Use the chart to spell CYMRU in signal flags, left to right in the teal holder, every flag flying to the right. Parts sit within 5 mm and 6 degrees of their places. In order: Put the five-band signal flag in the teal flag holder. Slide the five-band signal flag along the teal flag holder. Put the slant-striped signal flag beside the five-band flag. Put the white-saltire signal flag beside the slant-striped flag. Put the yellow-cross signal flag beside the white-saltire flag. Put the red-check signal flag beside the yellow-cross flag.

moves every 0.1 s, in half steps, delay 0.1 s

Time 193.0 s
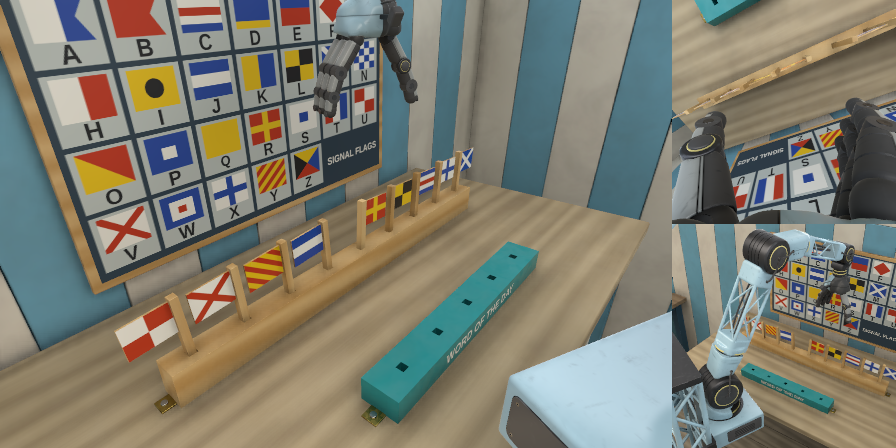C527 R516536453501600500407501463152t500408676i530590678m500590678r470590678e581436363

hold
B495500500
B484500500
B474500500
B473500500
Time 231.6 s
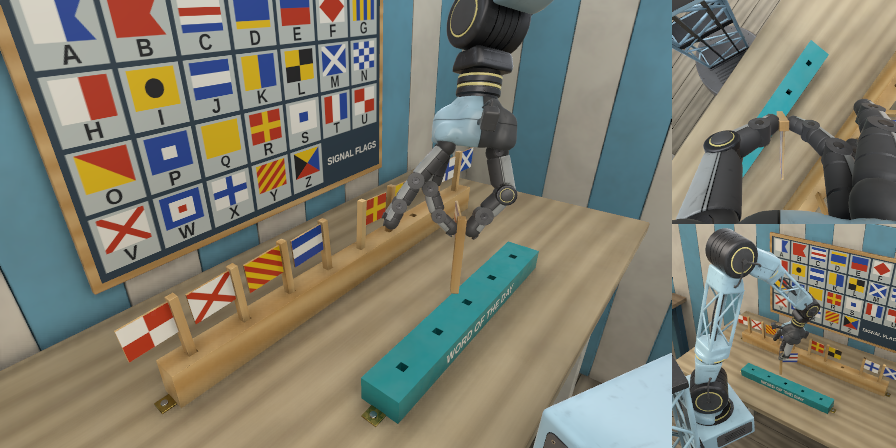C527 R540569381484594469405493530006t500483675i530599675m500513677r470604673e600427331

R429504422498556501500
R432506427499550503500
R442508437501540502500
R451510444501530502500
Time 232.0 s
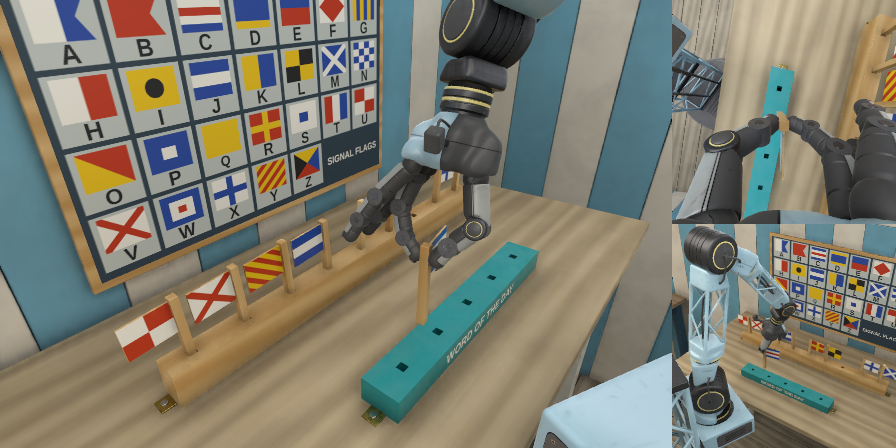C527 R525570366474594477422493562006t500483675i530599675m500513677r470604673e598425319

R466512459501520502500
R479512475501512502500
R489510487
R496508495
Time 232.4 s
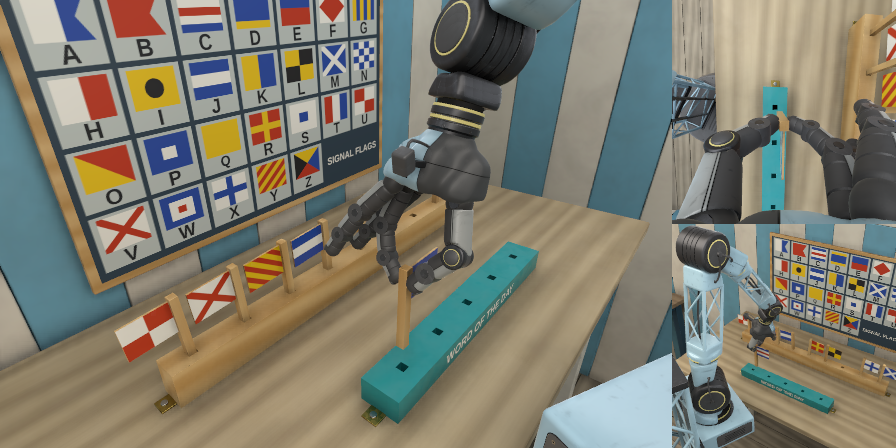C527 R520573359471594481429493570006t500483675i530599675m500513677r470604673e598425317

R499504498498500501500
hold
R500500500
hold
hold
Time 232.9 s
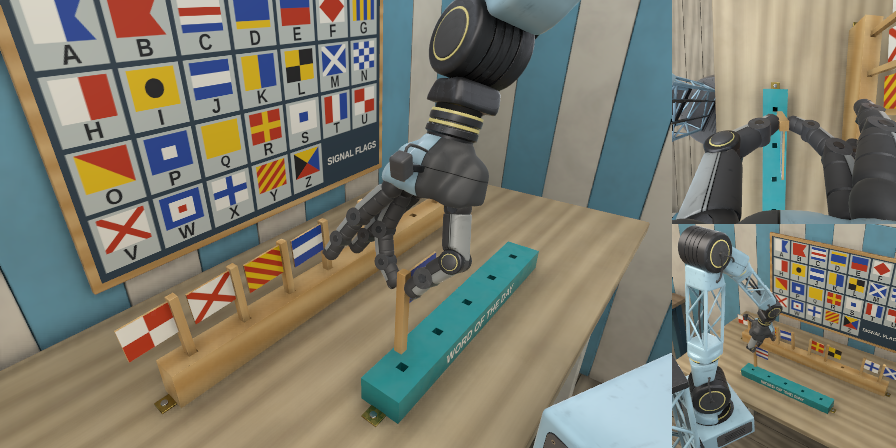C527 R520574359471594480429493570006t500483675i530599675m500513677r470604673e598425317

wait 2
R500502494
R500506487
R501508485502500499500
R502510487
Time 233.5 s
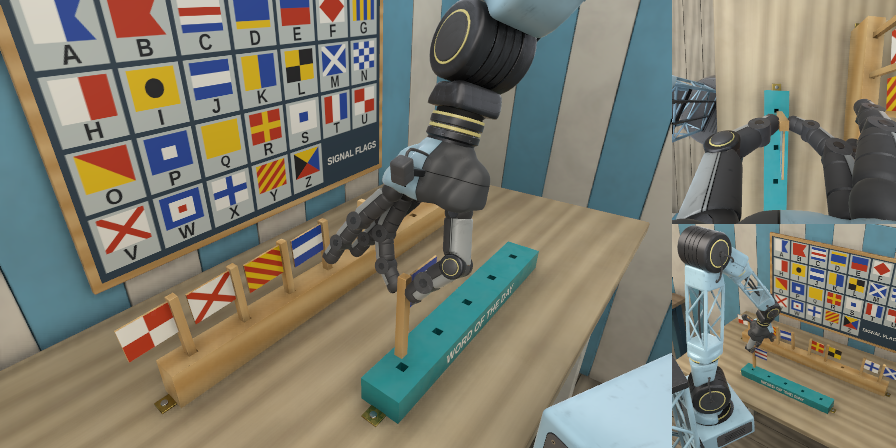C527 R520575357471594481429493570006t500483675i530599675m500513677r470604673e597425317

R501510491
R499512498
R500514500
R500514500
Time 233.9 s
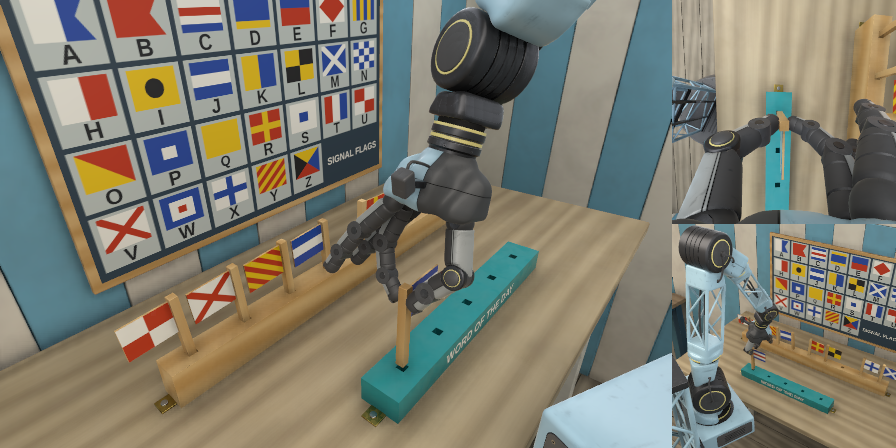C527 R520577356471594481429493570006t500483675i530599675m500513677r470604673e597425319

R500514500
R500514500
hold
R502502499
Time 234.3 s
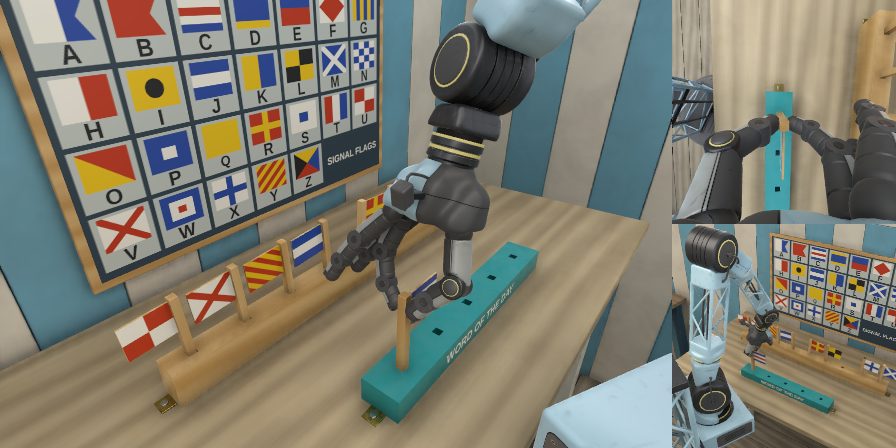C527 R520580356471594481429493570006t500483675i530599675m500513677r470604673e596426322

hold
hold
R500510500
R500520500t500510496i500499500m500485494r500501499
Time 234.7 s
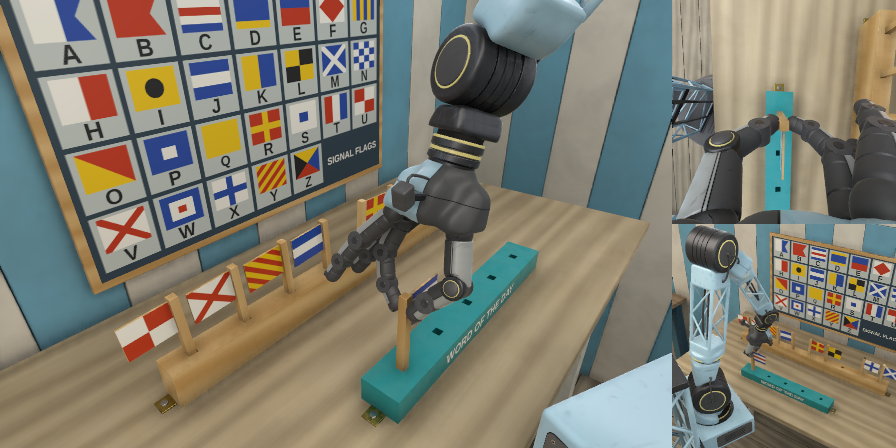C527 R520581355471594481429493570006t500483675i530599675m500513677r470604673e596426323

R500522500t500503499m500495498r500501500
R500518500t500499500i500501500m500501500
R500514500i500501500
R500508500t500499500r500499501
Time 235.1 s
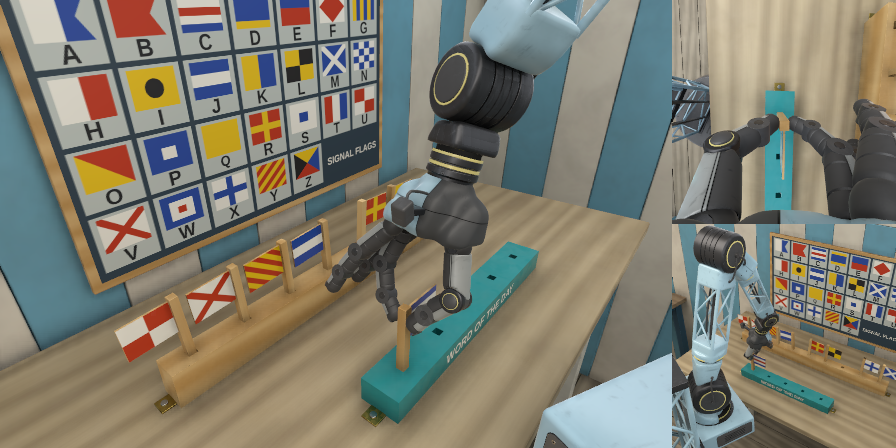C527 R520585355471594481429493570010t500482675i530600675m500515678r470605672e595427329

R500504500t500499500m500500499
Rt500497500m500502500
Rt500492500i500508495m500509500r500506496
Rt500492500i500514491r500511492
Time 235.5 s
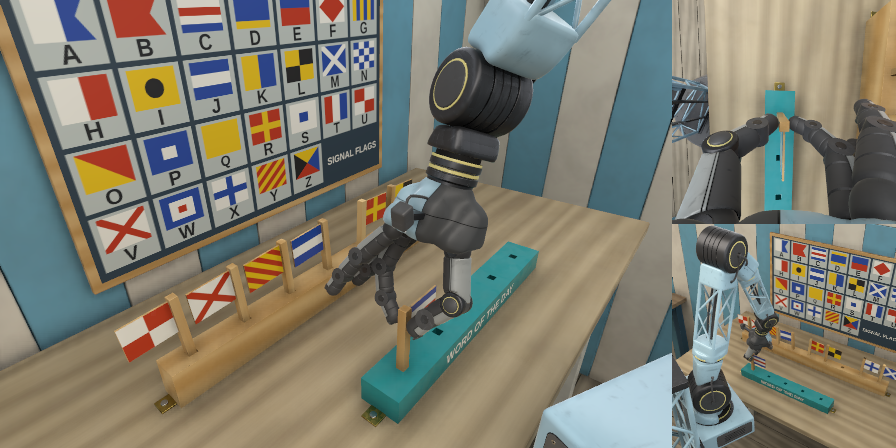C527 R520586356471594481429493570016t500478675i530601674m500517678r470605672e595427329

R500498500t500495500i500515490m500506500r500510493
Rt500499500i500515489r500513490
R500490500i500512490
R500478500i500509493
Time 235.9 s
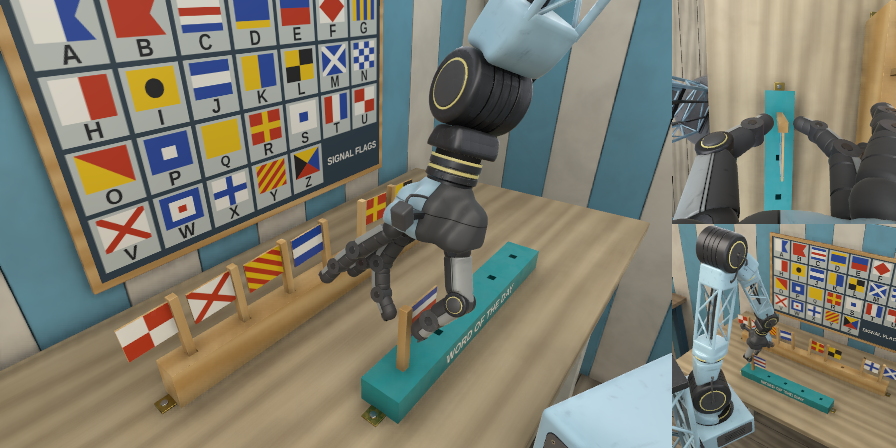C527 R520585356471594481429493570026t500474676i530619662m500523678r470620661e595427328

R498466501i500506496r500505496
R497458503
R497456505500496500500
R497456503500490500500r500503497
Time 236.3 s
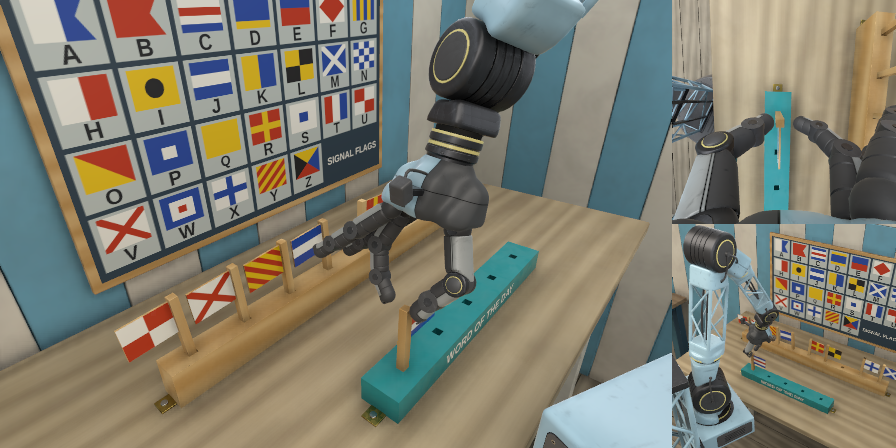C527 R519576356471594481428492569026t500474676i530624658m500523678r470622659e597425318

R494456506498482501500i500501499
R490458509497472499500
R484462516498462501500
R477468520498452501500
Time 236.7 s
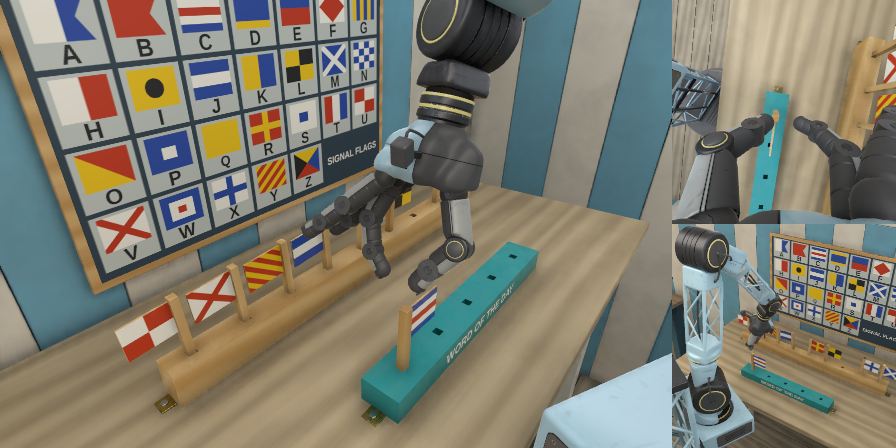C527 R517567358476594475416493553026t500474676i530623658m500523678r470622659e597425317

R472474524498442501500i500502498
R469478527498432501500e485516589
R465484528498424501500e481522603
R464488531498420501500
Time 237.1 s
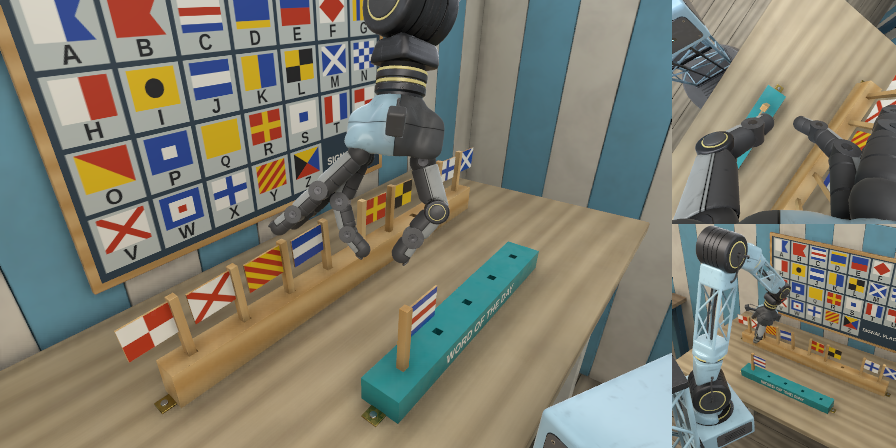C527 R511562363491593465400493506026t500474676i530623659m500523678r470622659e594428335

R461492529498418501500
R461494527500418500500
R462496527499418498500
R462496525499416498500
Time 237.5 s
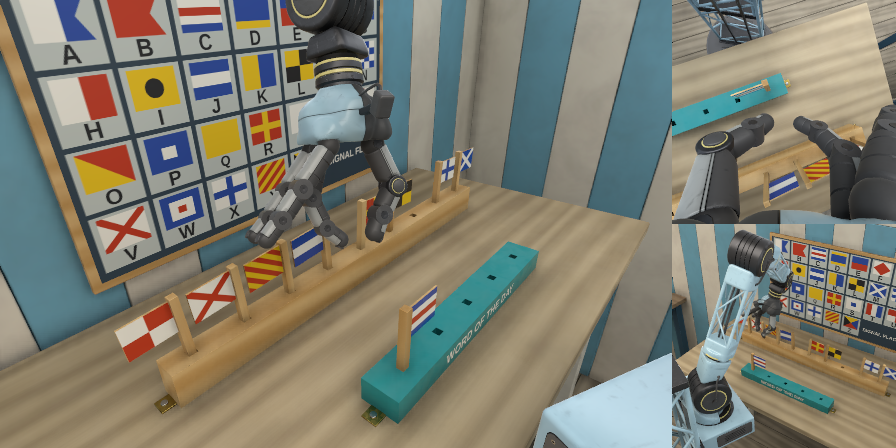C527 R503560370514593466416493446026t500474676i530623659m500523678r470622659e585436355

R460498526499416498500
R462498525500418500500
R464500524500418500500
R465502522499418498500
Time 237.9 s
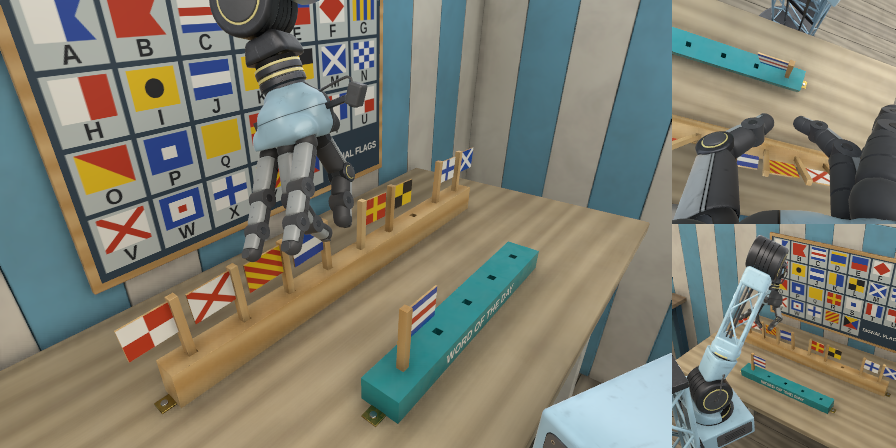C527 R495560376532592480465492407026t500474675i530623659m500523678r470622659e574445367

R463504522501416497500
R463504522502418499500
R467506521502422499500
R469508522502428499500
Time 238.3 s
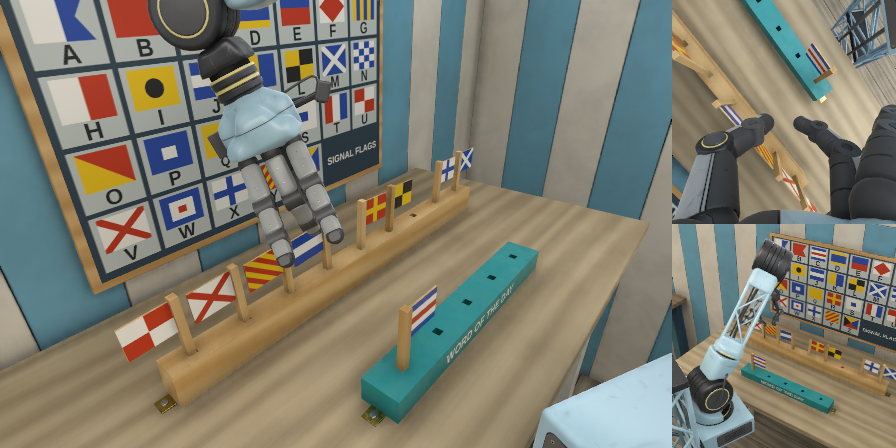C527 R487561382539592503525492404026t500474675i530623659m500523678r470622659e565451371

R469510522502438499500
R471512522503448501500
R472516524503458501500
R471518522503468501500
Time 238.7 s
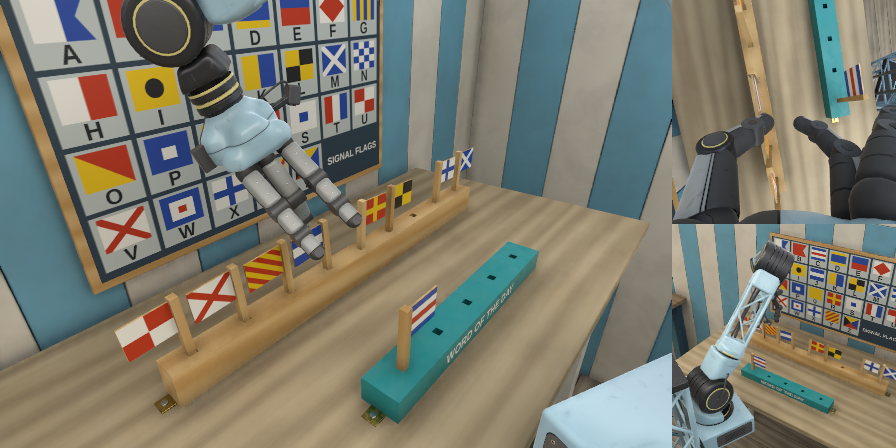C527 R480564387535592519562492422026t500474676i530623659m500523678r470622659e562454374

R475522521503478501500e485520519
R480520517500486500500e487520519
R489516512500494500500
R494508506
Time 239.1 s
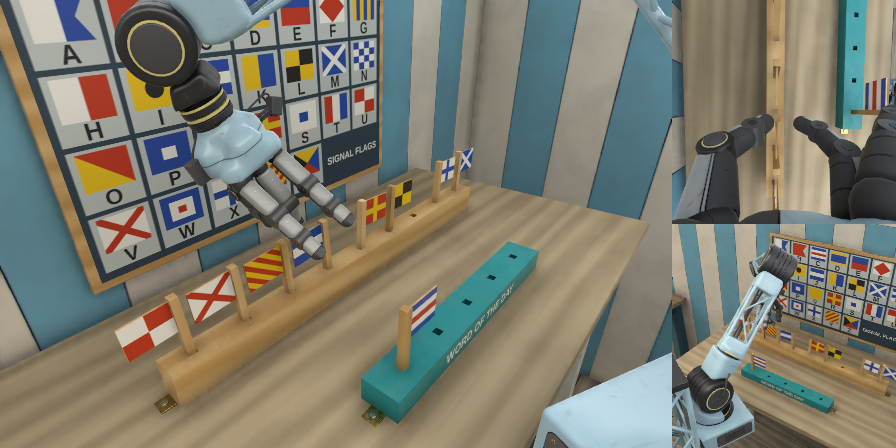C527 R476568391533591523570492430026t500474675i530623659m500523678r470622659e558458377

R499502503
hold
R500502500
hold
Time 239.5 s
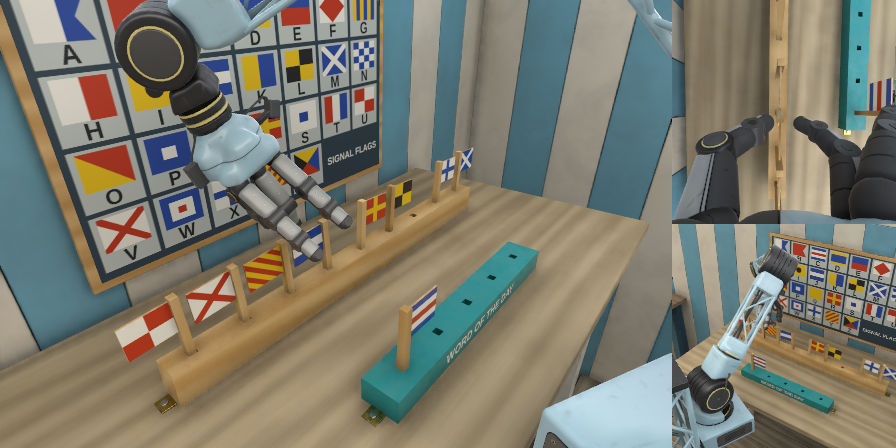C527 R475568391533591523570493429026t500474675i530623659m500523678r470622659e558458377

hold
hold
R501508502
R499520504
R500532506
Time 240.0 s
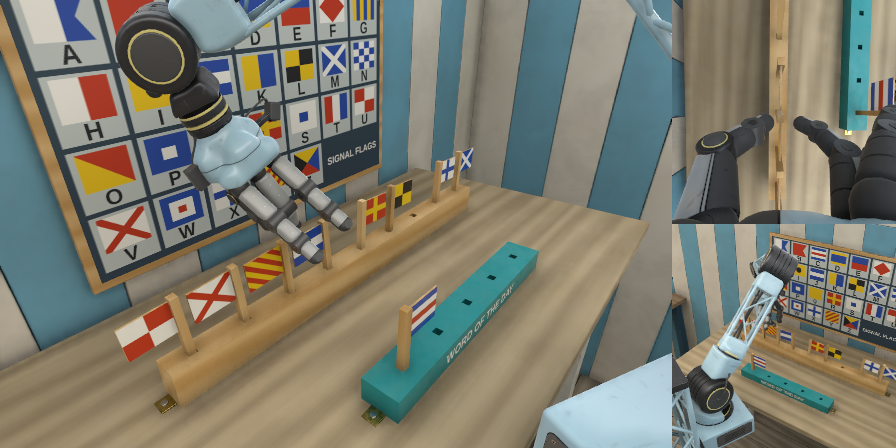C527 R475571392533591523570493429026t500474675i530623659m500523678r470622659e557459378

R501536504t500501500i500502498m500499500r500502498
R501534504t500504500m500496500
R501530502
R501522502t500504500m500496500r500503497
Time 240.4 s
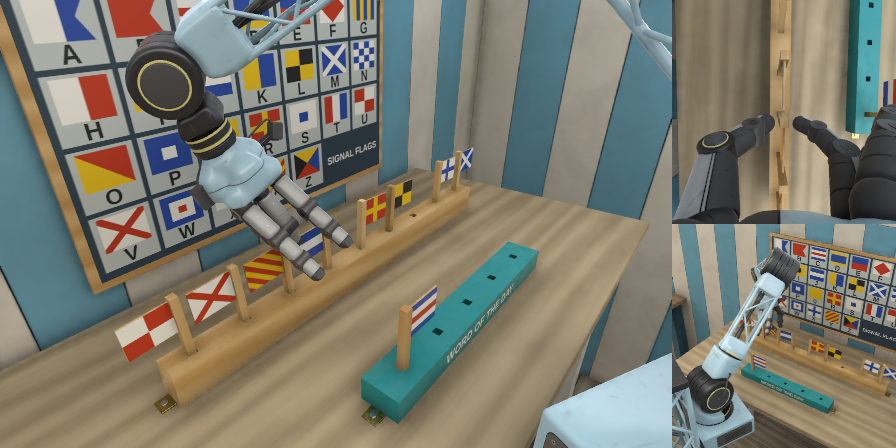C527 R475578393533591523570493429020t500477675i530622660m500521678r470621660e555462380

R500512500t500504500m500496500
R502504499t500504500m500496500
Rt500504500m500496500
Rt500504500m500496500
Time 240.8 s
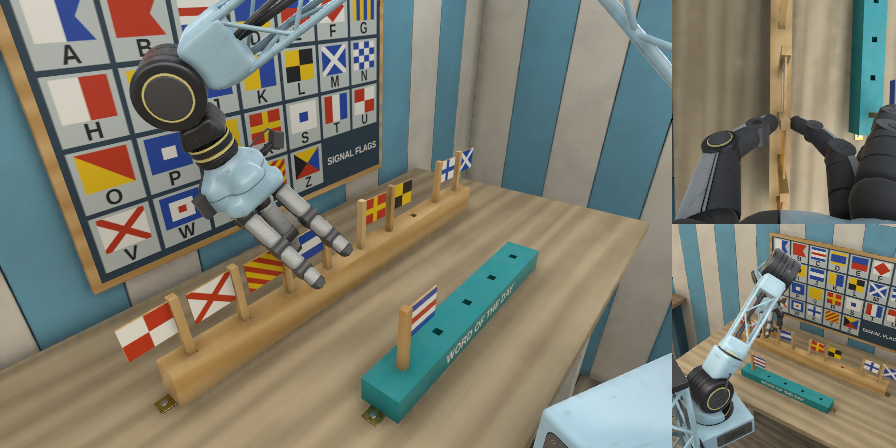C527 R475580393533591523570493429012t500481675i530622660m500516678r470621661e555463380

Rt500504500m500496500
Rt500501500m500497499
Rt500506497i500500499m500489495r500501499
R500498500t500511495i500496503m500481491r500497502
R499488498t500513494i500493506m500480490r500494505
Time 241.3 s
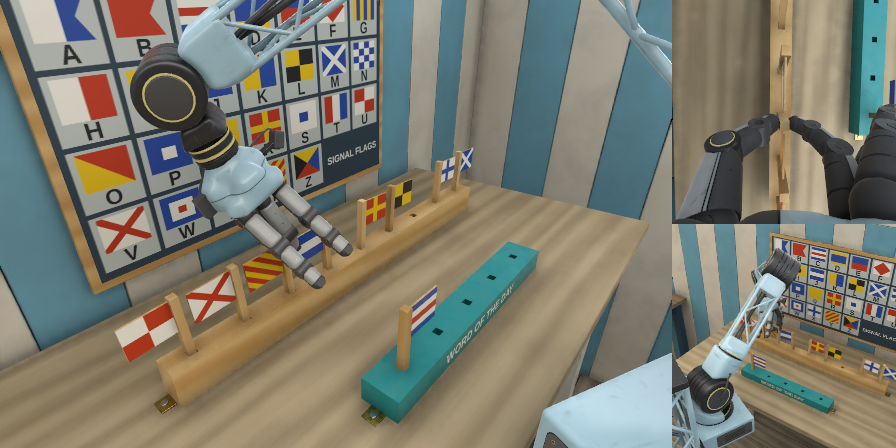C527 R475580393533591523570493429007t500483675i530618663m500514677r470618663e555462380

R499478498t500513495i500494505m500480491r500493505
R499468498i500495503r500495503
R499462498i500495503r500496503
R501456496r500493504
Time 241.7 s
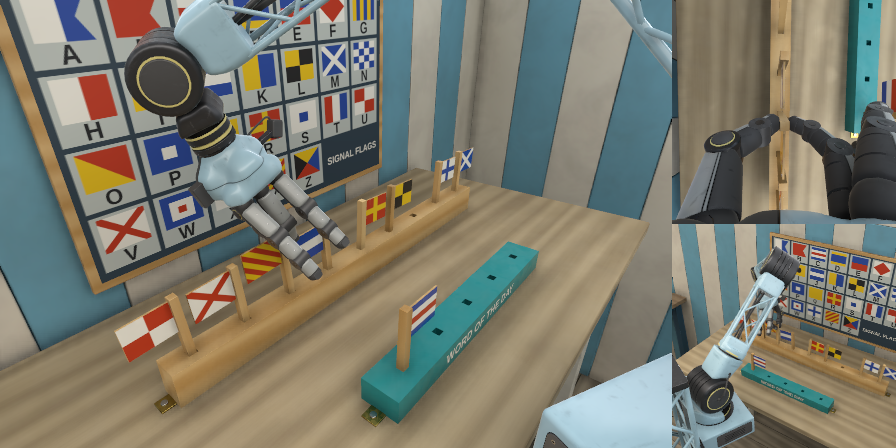C527 R475573392533592523570493429006t500484675i530607671m500513677r470610668e557460378

R504452492500502500500e517482488
R511456488500508500500i500504497r500496502e518482490
R520462485500516500500i500505497r500495502
R529474480500528500500r500495503
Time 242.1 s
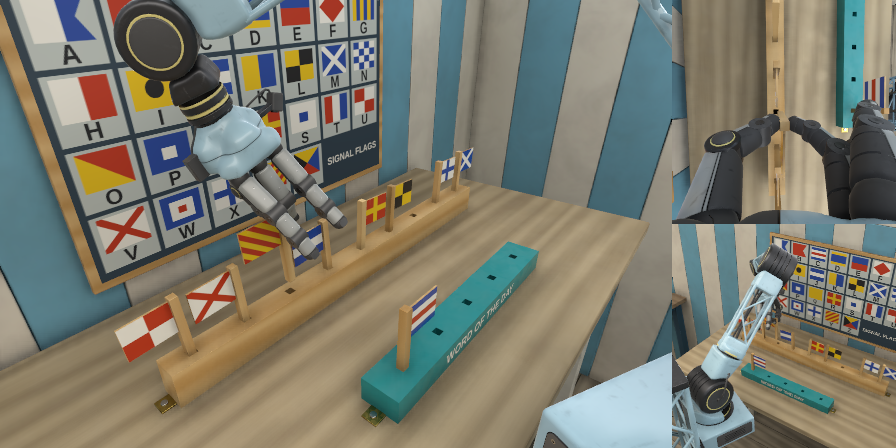C527 R478564390534592522566493425006t500484675i530603673m500513677r470603672e561455375

R535484478500538500500r500494503
R539490479497550499500r500495502
R542494480497562499500
R544498486498574501500r500497501
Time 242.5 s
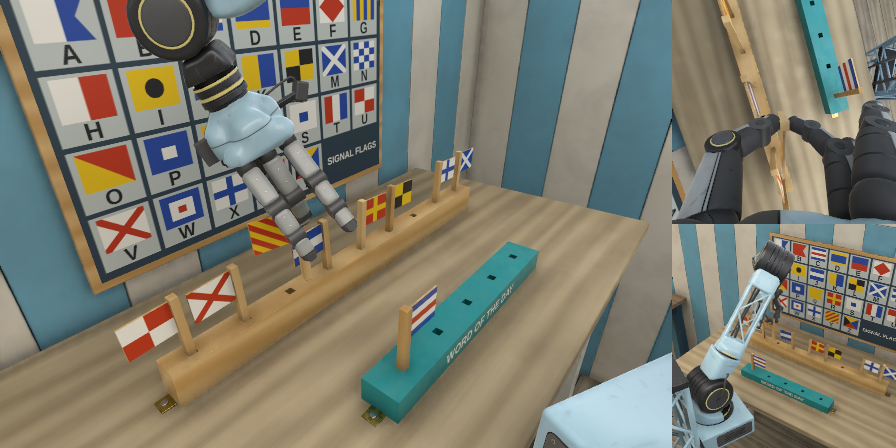C527 R486561385539592508535493406006t500484675i530608670m500513677r470596675e565451372

R548500493498584501500
R550500499498588501500
R552502504498590501500
R554502510498592501500
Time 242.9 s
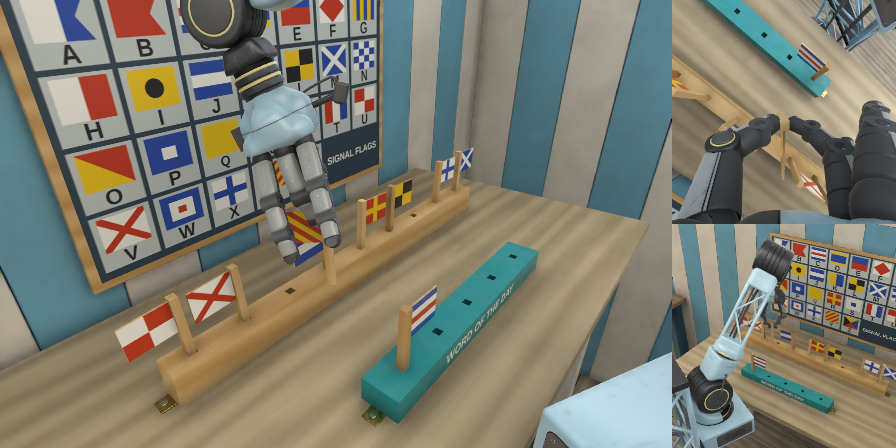C527 R496562383535592483471493404006t500484675i530608670m500513677r470595676e573447370

R553504514501592502500
R553504514501592502500
R553504514501592502500
R553506514500592500500
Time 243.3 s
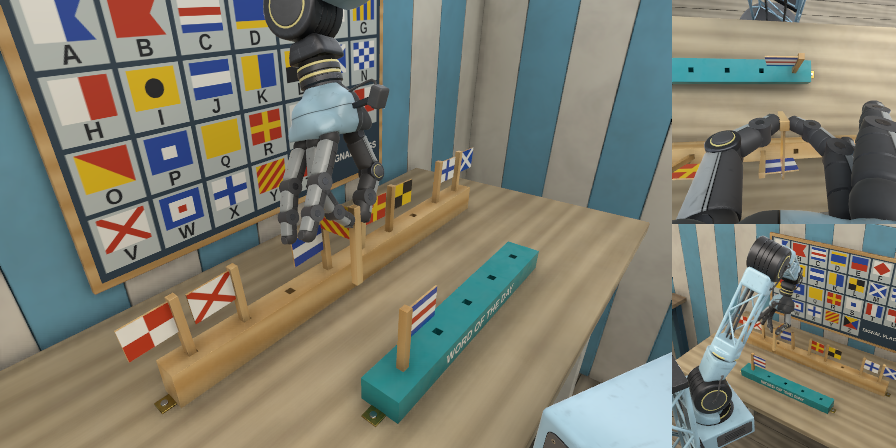C527 R507563386514593466416493446006t500484675i530608670m500513677r470595676e586440363

R554508510500590500500
R553510502501590502500
R553510495503588501500
R551512490502582499500
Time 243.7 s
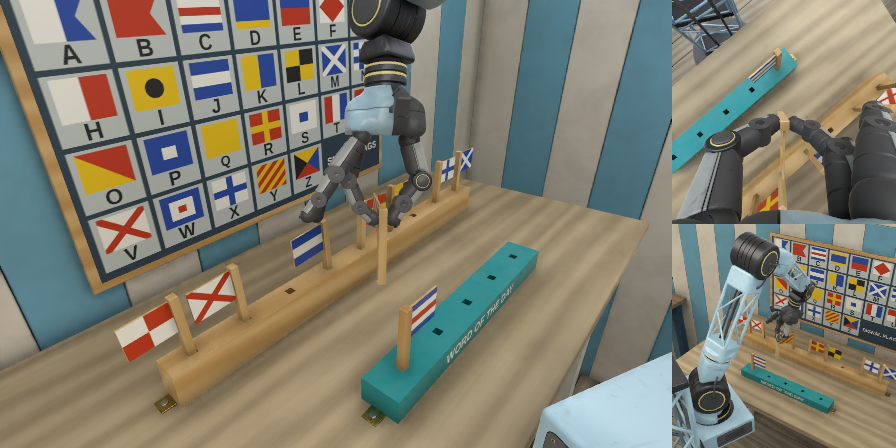C527 R518565386489593465401493511006t500484675i530608670m500513677r470595676e595432348

R547516483502576499500
R543520478502566499500
R539520473500554500500
R537520471499540498500
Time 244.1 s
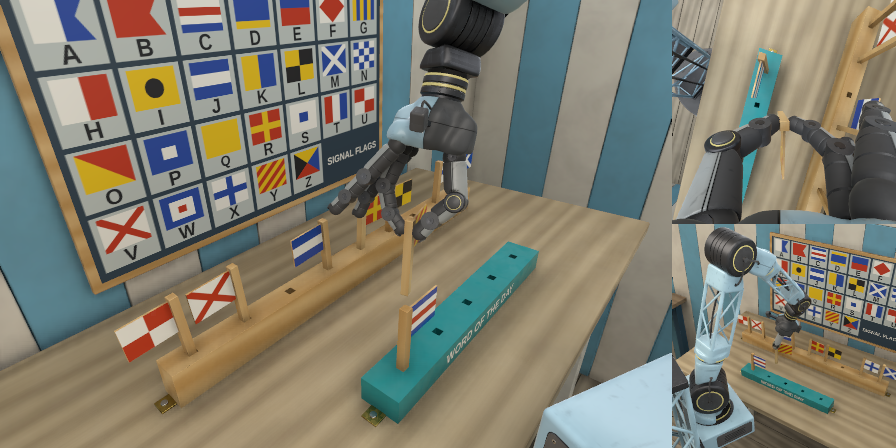C527 R527569382474593476419492558006t500484675i530608670m500513677r470595676e599427332

R535520472499528498500
R529518474500518500500
R523514480500508500500
R515510489
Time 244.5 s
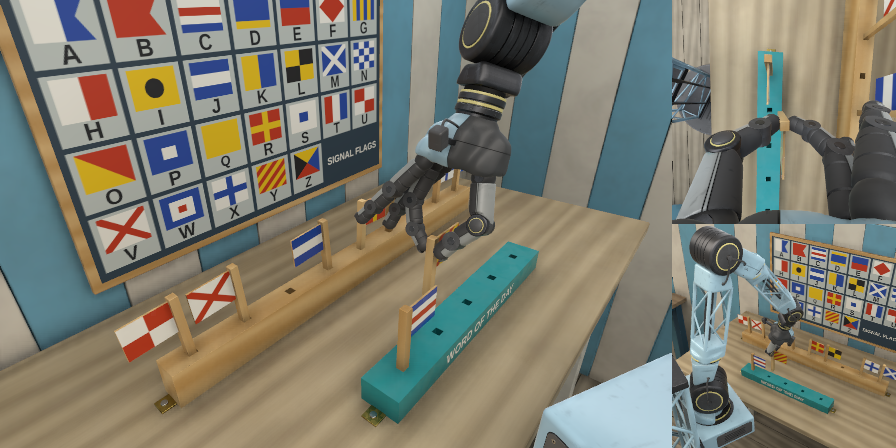C527 R534573377471593480429493570006t500484675i530608670m500513677r470595676e600426324

R508506493
hold
hold
hold
hold
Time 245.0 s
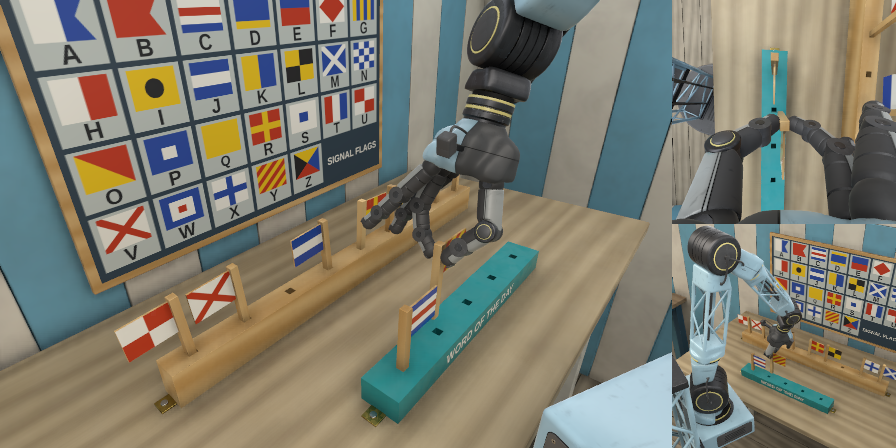C527 R535574376471594480429493570006t500484675i530608670m500513677r470595676e600426324

hold
hold
R500500500500502500500
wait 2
R504502492502500499500
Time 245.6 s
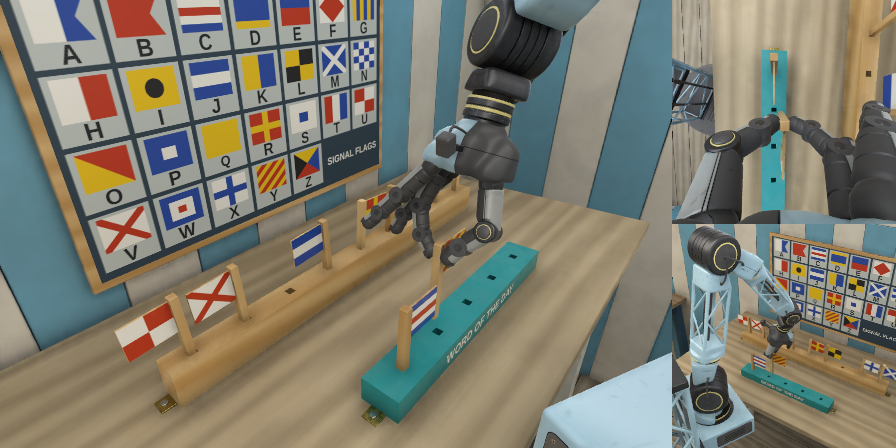C527 R535574376471594480429493571006t500484675i530608670m500513677r470595676e600425323

R506506486
R505506482501500497500
R503508484
R501510491
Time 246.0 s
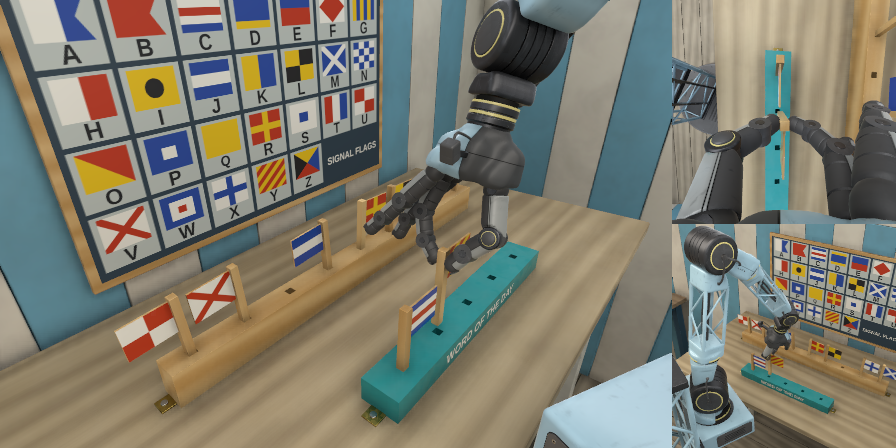C527 R536575373472594481429493570006t500484675i530608670m500513677r470595676e600425321

R501512496
R502514499
R502514499
R500514500
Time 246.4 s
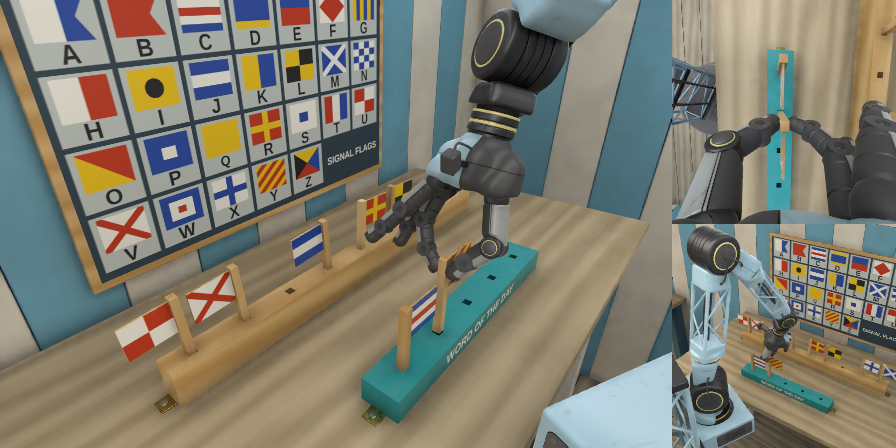C527 R536578372472594481429493571006t500484675i530608670m500513677r470595676e600426324

R500514500
R500510500
hold
hold
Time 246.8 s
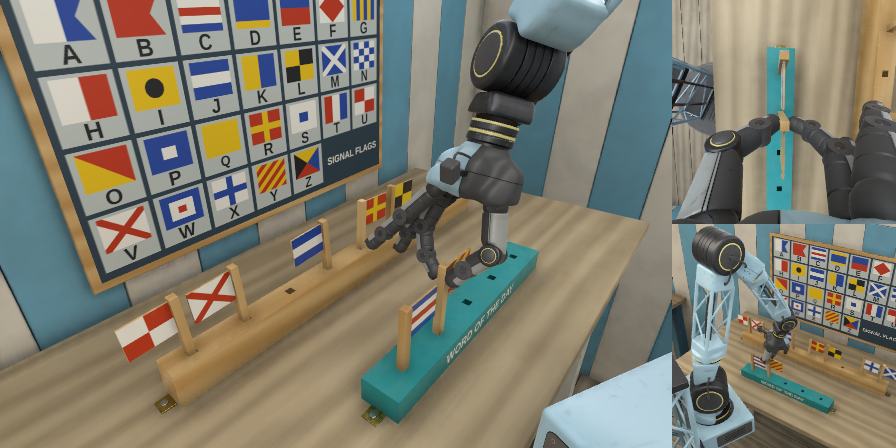C527 R536580372472594481429493570006t500484675i530608670m500513677r470595676e600426326

R500508500
R500518500t500510496m500486494
R500522500t500503499m500495499
R500520500t500499500m500501500
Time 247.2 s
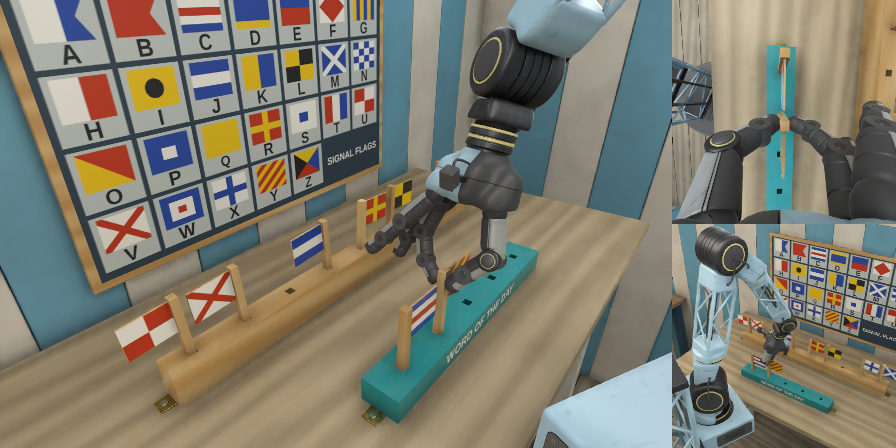C527 R536583372472594481429493570007t500484675i530608670m500514677r470595676e599427330

R500514500
R500508500m500500499
Rt500499500m500500499
Rt500497500m500502500
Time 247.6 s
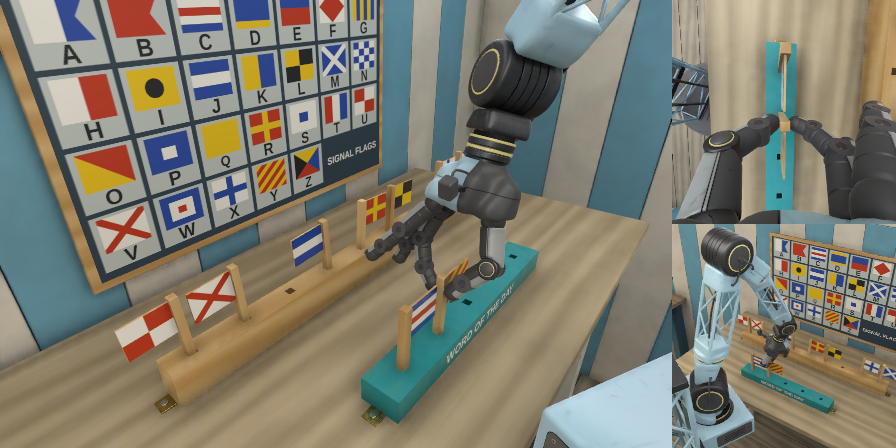C527 R536586372472594481429493570011t500482675i530608670m500516677r470595676e599427333

Rt500493500i500505496m500507500r500510495
Rt500492500i500511492m500507501r500517491
Rt500495500r500517490
Ri500508494r500516489
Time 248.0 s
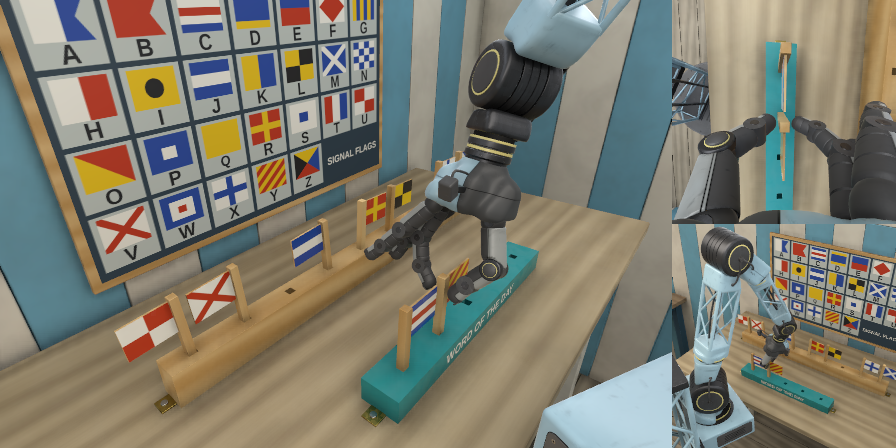C527 R536586372472594481429493570024t500475675i530614666m500522678r470609669e599427333

R502490499i500505496r500514490
R503476501i500505496r500511492
R501458504i500505496r500506495
R501444508i500505496
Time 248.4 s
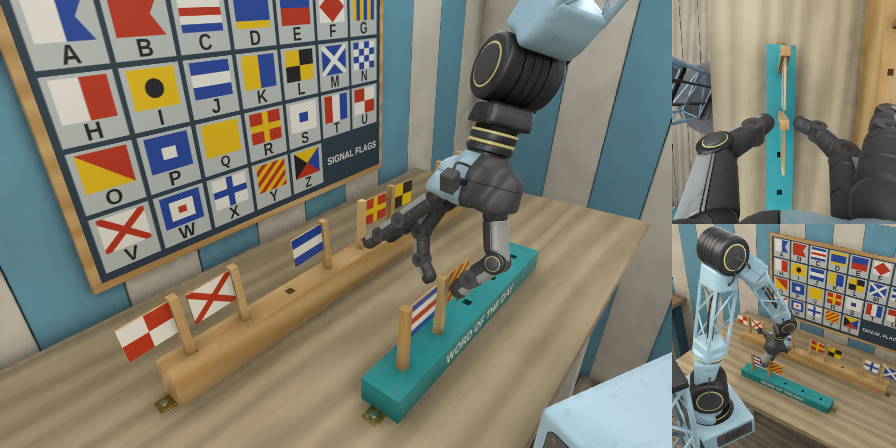C527 R536581372472594481429493570025t500475675i530620661m500523678r470624658e600426327

R504444511i500505496r500502498
R508450518
R513460540498500501500
R518470563i500502498
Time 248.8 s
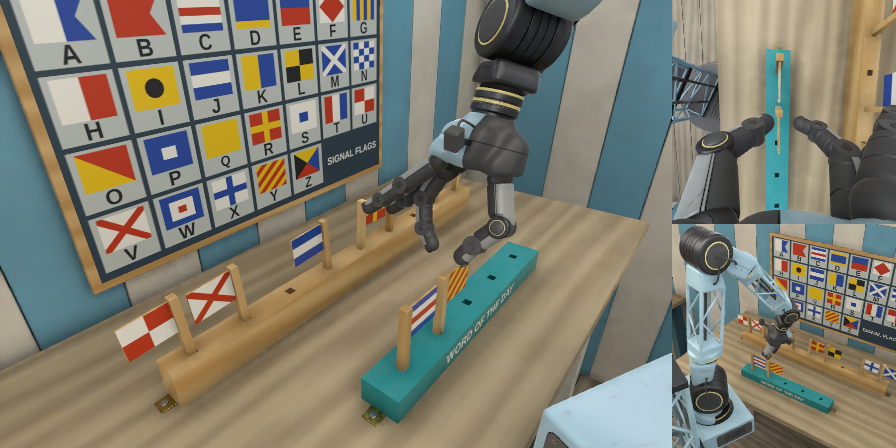C527 R538569377472594481429493571025t500475675i530623659m500523678r470623659e600425318

R526480586
R532484599498500501500
R533488603
R533492603499500503500
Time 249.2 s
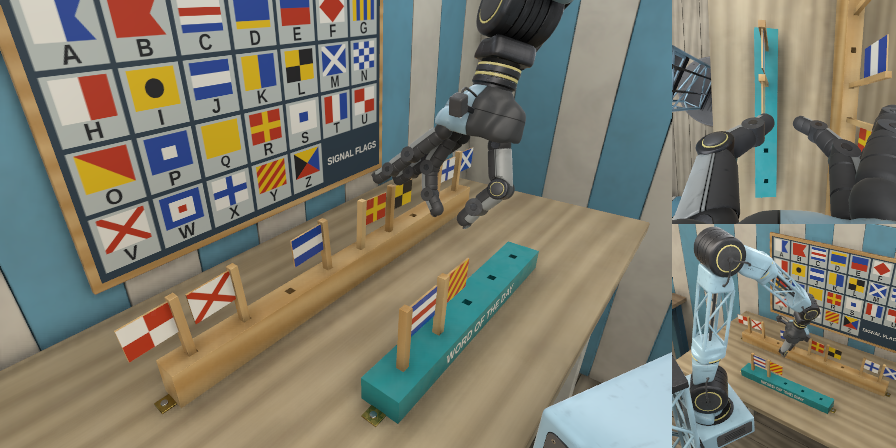C527 R544566397471594480429494571025t500475675i530623659m500523678r470623659e602427331

R533494603e523520577
R533496603
R533496603500500500500
R531498603501500502500
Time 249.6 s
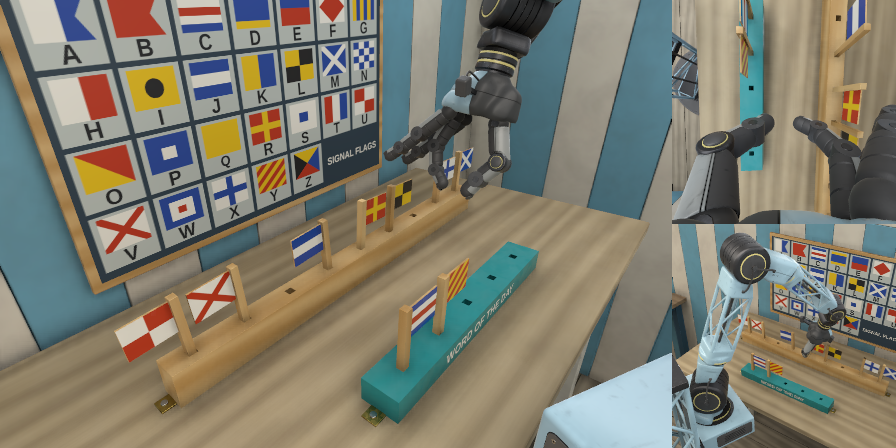C527 R551564420470593479429494570025t500475675i530623659m500523678r470623659e607432348

R531498603501500502500
R533498603499500503500
R533500603
R533502603
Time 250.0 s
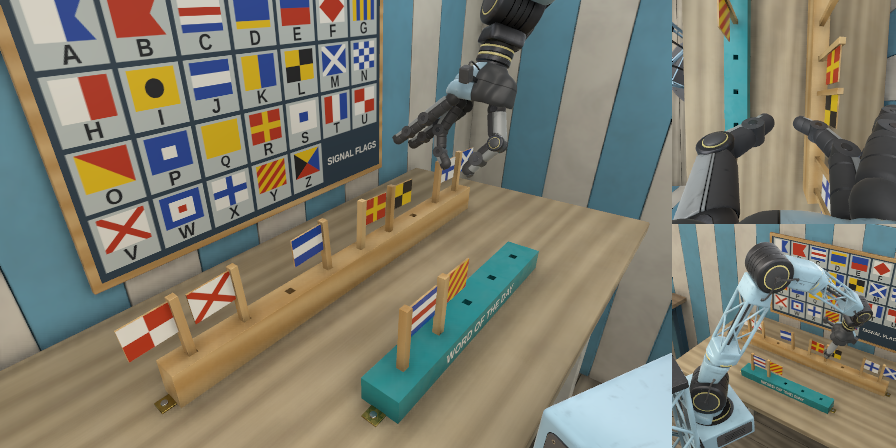C527 R558564443469592477429494570025t500475675i530623659m500523678r470623659e611439365

R533502603501500502500
R533502603
R533504603
R531504602500502500500
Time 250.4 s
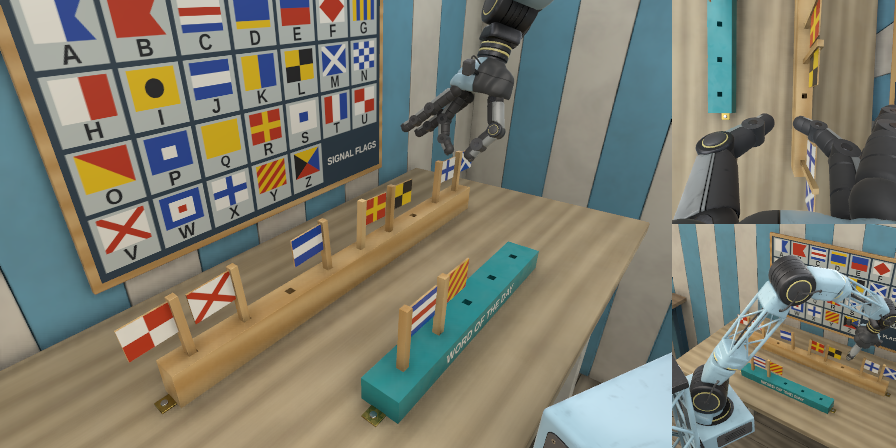C527 R566564465468592477429493570025t500475675i530623659m500523678r470623659e614450381

R531506602499502503500
R532508599
R528510588
R521512573
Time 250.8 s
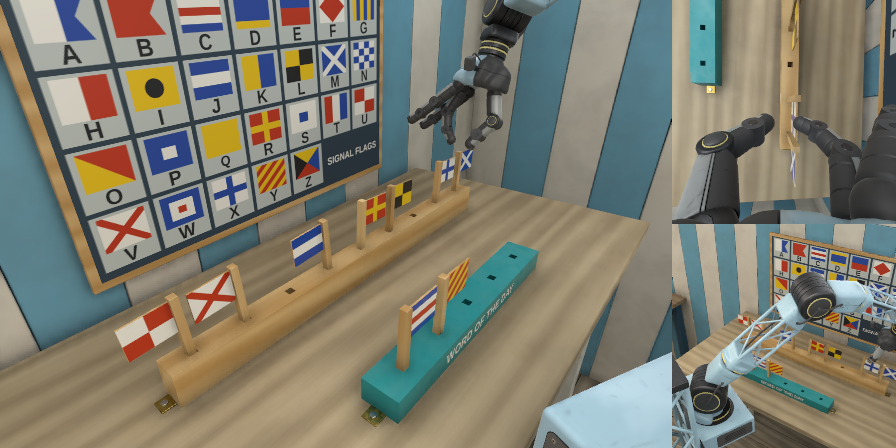C527 R572566487467591476430494571025t500475675i530623659m500523678r470623659e615463396

R516512556
R513512540
R507508523
R503504510
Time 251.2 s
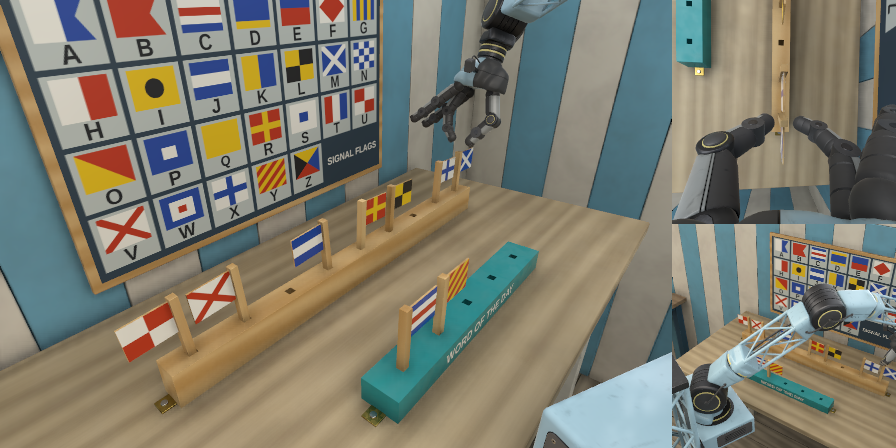C527 R575569496467591476430493571025t500475675i530623659m500523678r470623659e616471403

R501502504
R501500502
hold
hold
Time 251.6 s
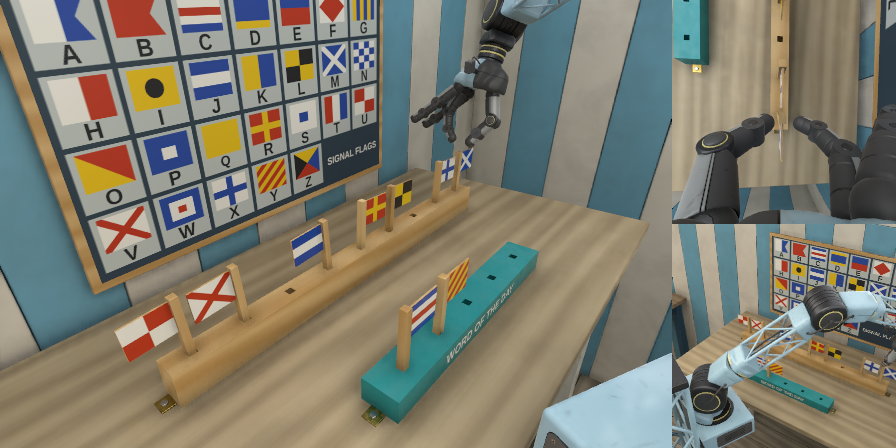C527 R575569497467591476430493571025t500475675i530623659m500523678r470623659e616472404

hold
R500510500
R500520500
R497532499
R497538499t500501500i500502498m500498500r500502498
